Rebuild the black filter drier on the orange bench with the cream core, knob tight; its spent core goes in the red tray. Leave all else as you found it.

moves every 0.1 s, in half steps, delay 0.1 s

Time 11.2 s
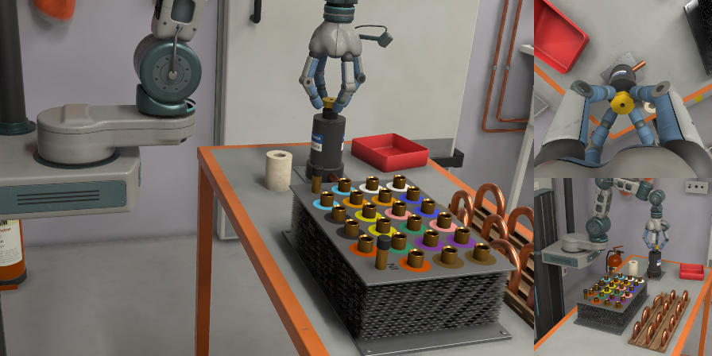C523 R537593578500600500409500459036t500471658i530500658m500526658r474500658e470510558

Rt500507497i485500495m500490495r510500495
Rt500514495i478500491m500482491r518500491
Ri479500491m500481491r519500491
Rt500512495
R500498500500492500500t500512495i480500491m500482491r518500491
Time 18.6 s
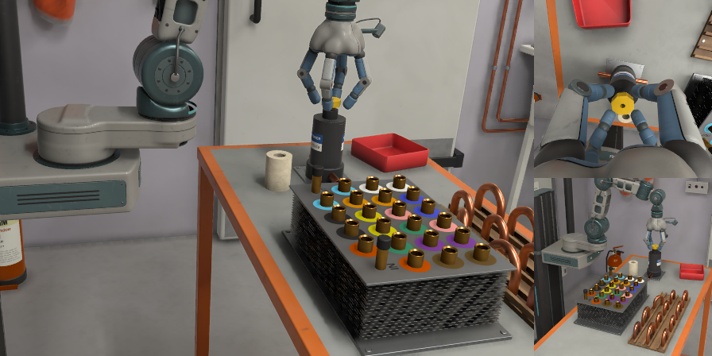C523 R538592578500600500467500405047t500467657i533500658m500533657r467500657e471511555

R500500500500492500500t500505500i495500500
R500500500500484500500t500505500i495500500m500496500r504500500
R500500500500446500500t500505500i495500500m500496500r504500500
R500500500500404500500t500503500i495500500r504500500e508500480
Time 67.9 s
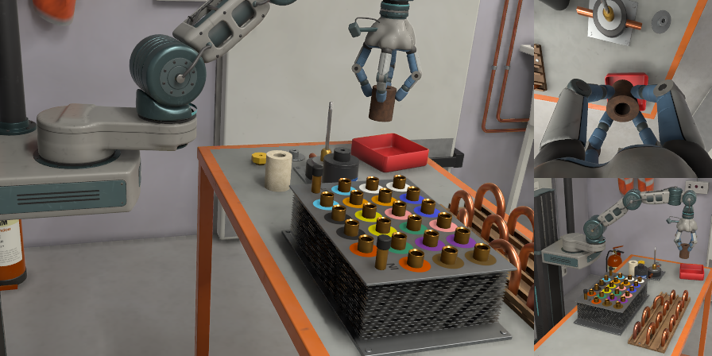C523 R571597605499600499530501595046t500468656i531500657m500533657r467500657e508539574

R518548514i479501492m501480492r521501492
R508534508i479501492m501480492r520501492
R504520502i479501492m501480492r520501492
Ri479501492m501480492r521501492
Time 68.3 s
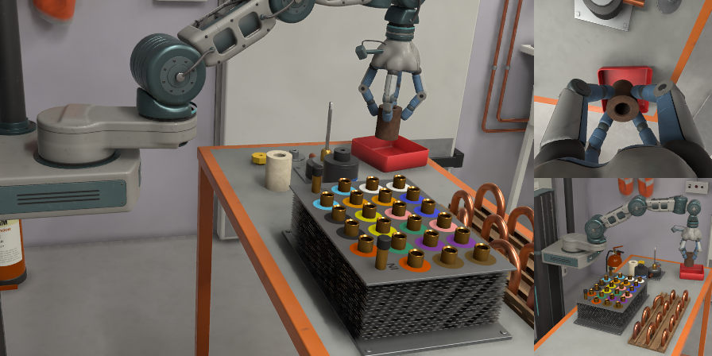C523 R574606608500600500530500595046t500468656i531500657m500533657r467500657e510543576

Ri479501492m501480492r521501492
Rt500510496i479501491m502480491r521501491
Ri479501491m502480492r521501492
R500504500i479501491m502480492r521501492
R500526500i479501491m502480492r520501492
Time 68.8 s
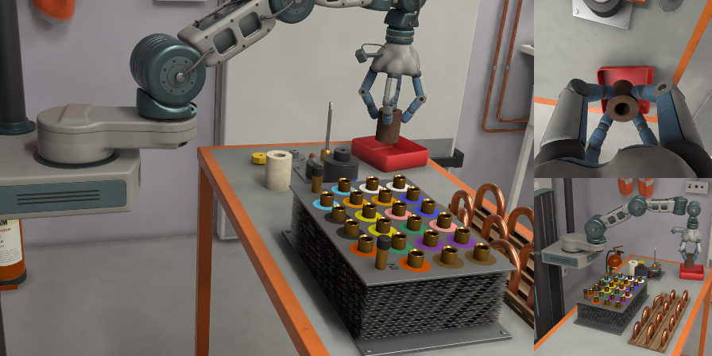C523 R574607608500600500530500595046t500468656i531500658m500533657r467500657e510543575

R500548500i479501491m502480492r520501492
R500552500i479501491m502480492r520501492
R500544500i479501492m502480492r520501492
R498530500i479501492m502480492r520501492
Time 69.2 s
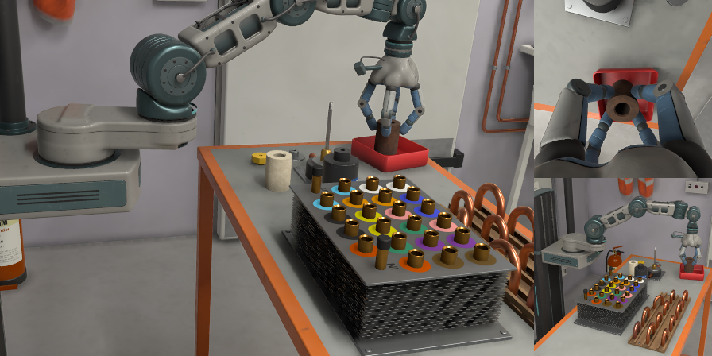C523 R574616608500600500530500595046t500468656i531500658m500533657r467500657e510544575

R500518500i479501491m502480492r520501492
Ri479501491m502480492r520501492
Ri479501491m502480492r520501492
Ri479501492m502480492r520501492
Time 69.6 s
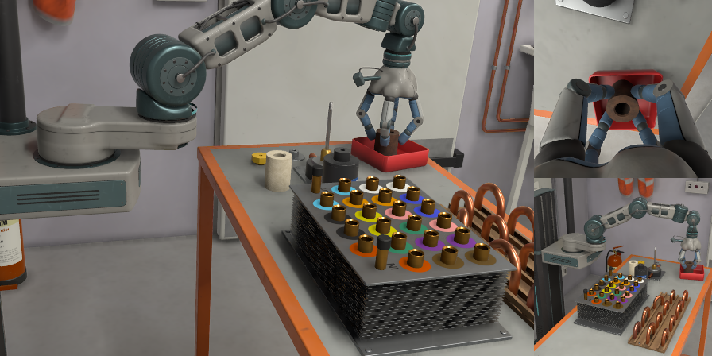C523 R574620608500600500530500595046t500468656i531500658m500533657r467500657e511545575

Rt500510497i479501492m502480492r520501492
Ri479501492m502480492r520501492
R500500500500502500500t500505498i489501496m501490496r511501496
R500500500500504500500t500500499i500500499m500501500r499500500
Rt500498500i502500500m500502500r498500500
Rt500496500i504500500m500504500r496500500
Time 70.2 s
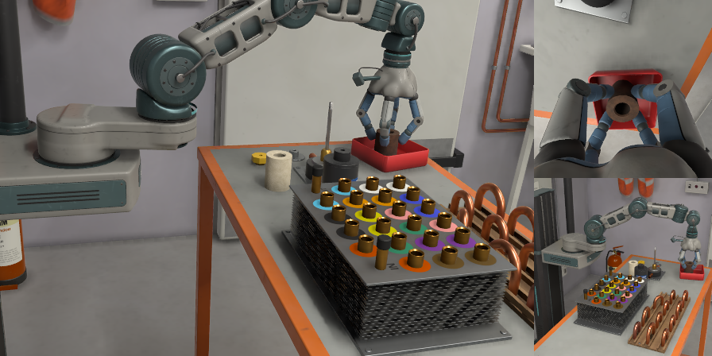C523 R574620608500600500532500595048t500467656i532500658m500534657r465500657e511545575

Rt500492501i511500500m500508500r492500500
Rt500491501i511500500m500508500r492500500
Rt500494501i507500500m500505500r495500500
R500498498t500495500i505500500m500505500r495500500
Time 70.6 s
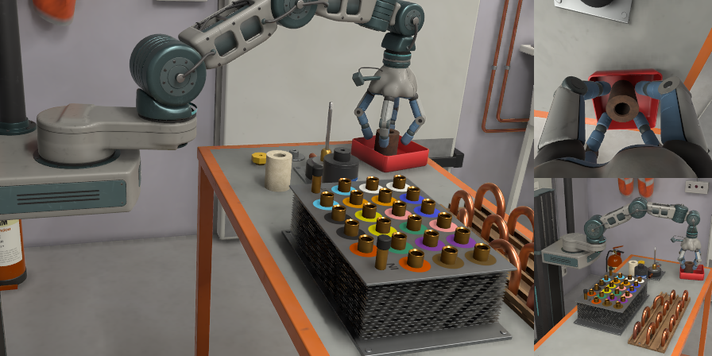C523 R574620608500600500532500595065t500458657i543500658m500542657r457500657e511545575

R500490498t500493500i507500500m500507500r493500500
R498480500
R498466500m500505500
R498454500t500498500
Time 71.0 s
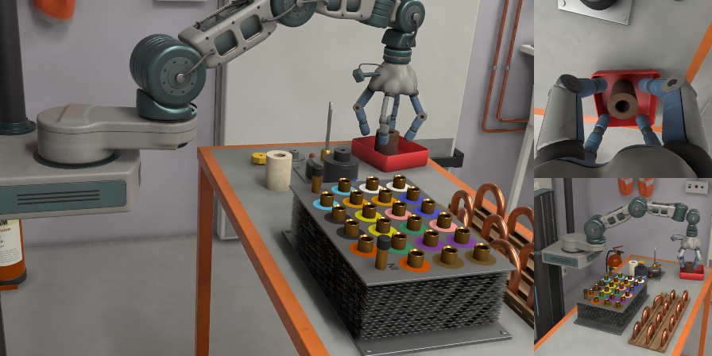C523 R574617608500600500532500595077t500452657i548500658m500548657r452500657e510544575

R494434496
R486418490e486478486
R468410476e472456470
R450410462e456434458
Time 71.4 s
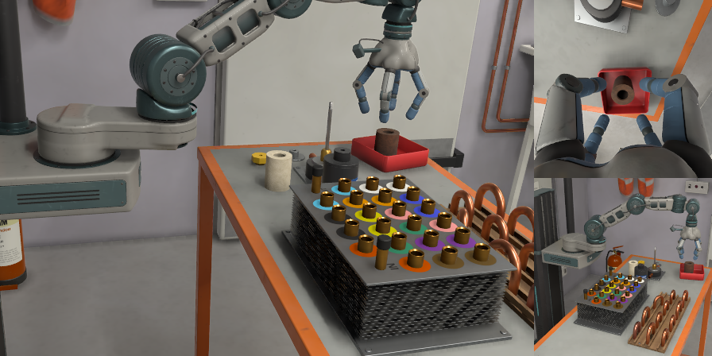C523 R571600605501600500532500595079t500451657i549500658m500549657r451500657e507538572

R432420450500498502500e440420444
R420436444e430424434
R414454438500498502500
R408468434500496502500
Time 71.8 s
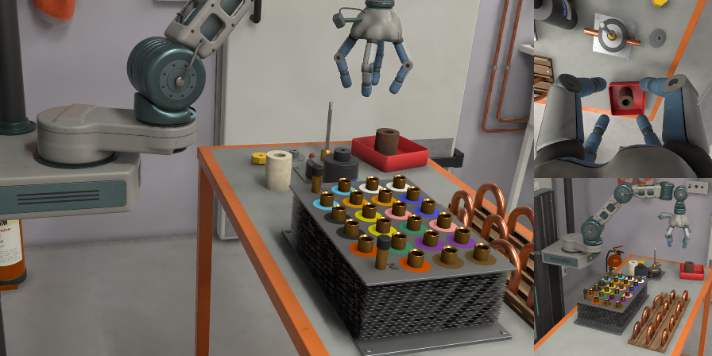C523 R558587596501600500531500595079t500451657i550500658m500549657r451500657e496525562

R406482432
R404494432
R404510432500498502500
R406522432500496502500
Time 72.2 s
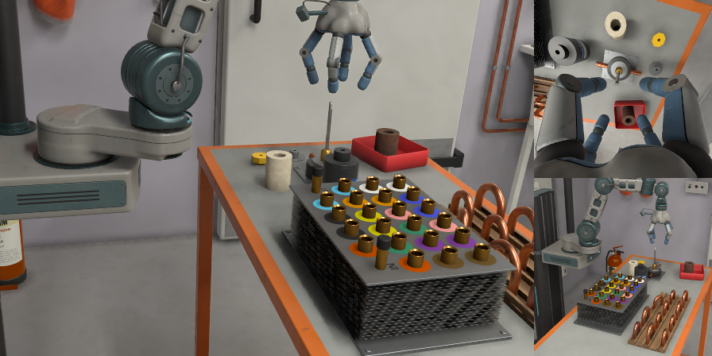C523 R538584582501600500529499596079t500451657i550500658m500549657r451500657e478513546

R410538434
R416552440498496502500
R428566450
R442576460500496502500
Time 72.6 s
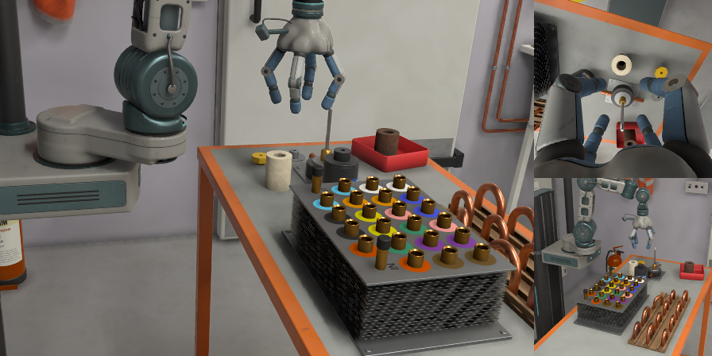C523 R520593569501600500526500596079t500451657i550500658m500549657r451500657e462509532

R462576472
R478568484500498502500
R490548494500498502500
R496532498
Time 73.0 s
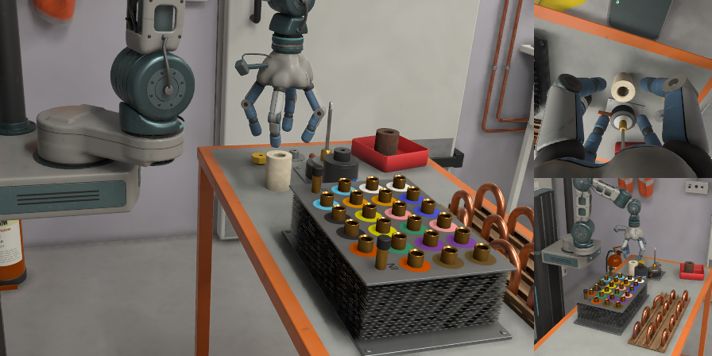C523 R512609563500600500524500597079t500451657i550500658m500549657r451500657e459509529

R500514498500498500500
R500506498
hold
hold
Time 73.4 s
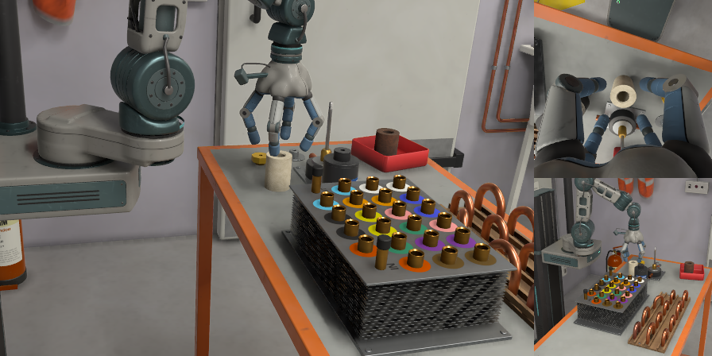C523 R512611563500600500524500597079t500451657i550500658m500549657r451500657e460509529

hold
R500518502t500505500i495500500m500495500r505500500
R500536502
R500542502t500505500i494500500r505500500
R500536502t500505500i494500500m500495500r505500500
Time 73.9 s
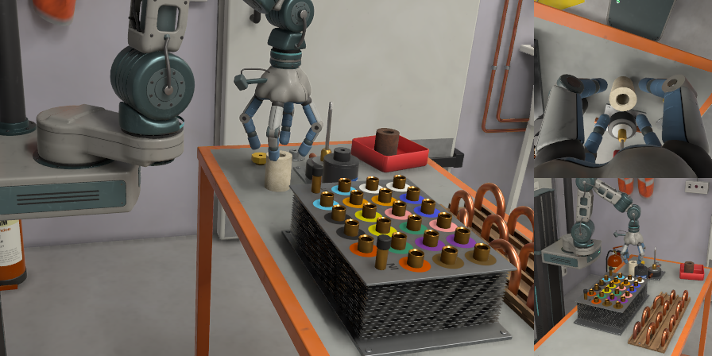C523 R512616563500600500524500597072t500455657i546500658m500546657r454500657e463510532

R500526500t500505500i494500500m500495500r505500500
R500516500t500505500i494500500m500495500r505500500
R500508500t500505500i494500500m500495500r505500500
Rt500505500i494500500m500495500r505500500
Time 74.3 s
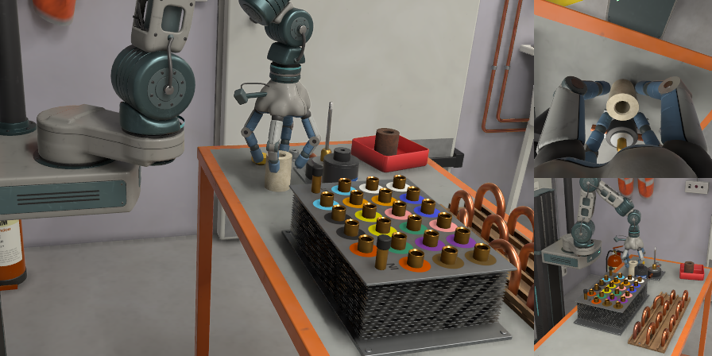C523 R512621564500600500524500597062t500460657i540500658m500541657r459500657e465510533

Rt500505500i494500500m500495500r505500500
Rt500505500i494500500m500495500r505500500
Rt500505500i494500500m500495500r505500500
Rt500500501i499500500m500495500r505500500
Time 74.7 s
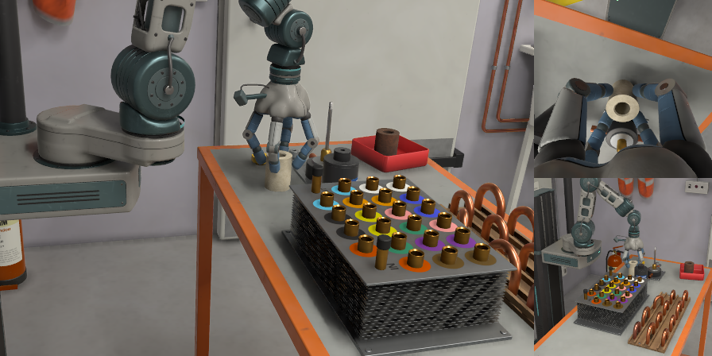C523 R512621564500600500524500597051t500465657i534500658m500536657r464500657e465510533

Rt500501500i497500499m500499500r501500500
Rt500506498i490500496m500492497r509500497
Rt500512495i482500493m500485494r516500494
Rt500514494i478500491m500480492r521500491
hold
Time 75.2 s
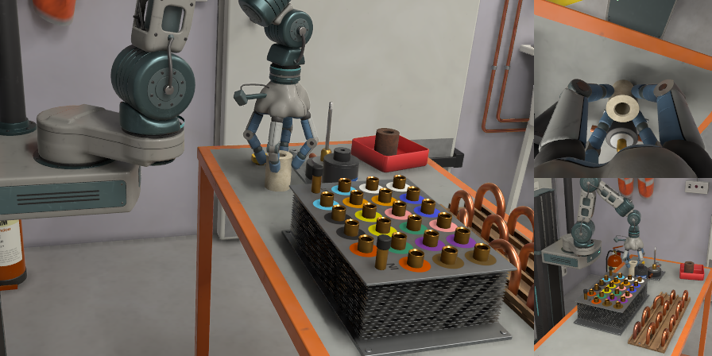C523 R512621564500600500524500597047t500467657i532500658m500533657r466500658e465510533

R500492500
R500482500
R500462500
R502438500
